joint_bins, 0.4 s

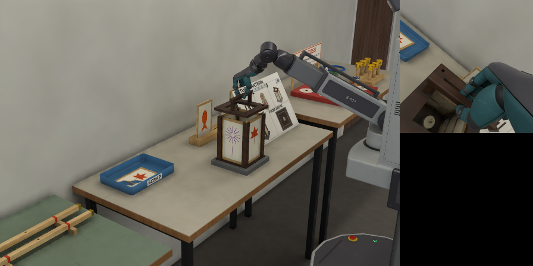R joints -41 119 114 -22 -88 33, 553 362 1102, 0 1 -100, 100 4 0, 11, tips 15 34 122, 23 61 122, 7 60 123, -8 29 64, -17 31 56. Torso joints 516. Base. Camera -652 2136 1820, 58 -72 -38, -78 -63 0

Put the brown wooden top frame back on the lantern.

130 127 123 128 130 129 0 128 128 128 128 128 128 128 128 128 128 128 128 128 128 128 128 128 128 128
